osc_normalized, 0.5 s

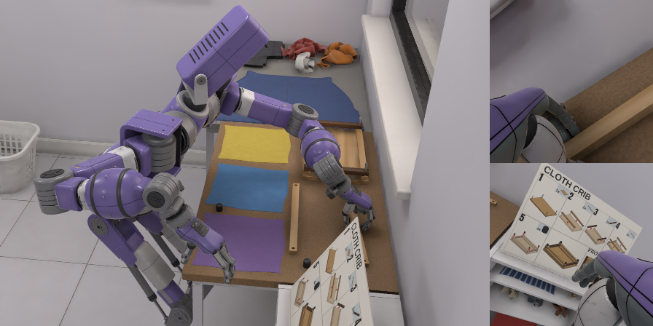R 336 -466 203, 0 0 -100, 100 0 0, 96, tips 15 -12 123, 21 106 124, 4 106 125, -13 107 122. L 609 74 15, 0 0 -100, -95 -33 0, 33, tips 15 -23 125, 24 -71 126, 6 -71 126, -10 -40 66. Base. Camera 766 -1519 1209, -27 80 -53, 94 33 3

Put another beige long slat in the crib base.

[0.000, 0.000, 0.000, 0.000, 0.000, 0.000, -1.00, 0.000, 0.000, 0.000, 0.000, 0.000, 0.000, 0.000, 0.000, 0.000, 0.000, 0.000, 0.000, 0.000, 0.000, 0.000, 0.000, 0.000, 0.000, 0.91, 0.000, -0.025, 0.000, 0.000, 0.035, 0.000, 0.000, 0.034, 0.000, 0.000, 0.000, 0.000, 0.000, 0.000, 0.000]
